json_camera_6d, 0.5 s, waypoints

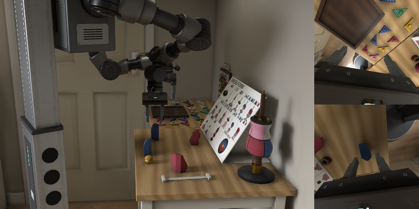R -11 66 1499, -1 96 27, -100 1 -6, 51. L 51 -55 1773, -1 96 26, 53 23 -81, 110. Base. Camera 556, 1 -96 -26
{"right": {"position": [-0.011, 0.066, 1.499], "rotation": [0.060, 0.267, -0.962, -0.998, 0.007, -0.061], "gripper": 0.051}, "left": {"position": [0.051, -0.055, 1.773], "rotation": [0.845, -0.134, 0.517, 0.534, 0.226, -0.815], "gripper": 0.110}, "base": [0.000, 0.000, 0.000]}

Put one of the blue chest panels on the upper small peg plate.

{"right": {"position": [-0.010, 0.113, 1.512], "rotation": [0.051, 0.267, -0.962, -0.999, 0.004, -0.052], "gripper": 0.051}, "left": {"position": [0.051, -0.055, 1.773], "rotation": [0.845, -0.135, 0.517, 0.534, 0.226, -0.815], "gripper": 0.110}, "base": [0.000, 0.000, 0.000]}
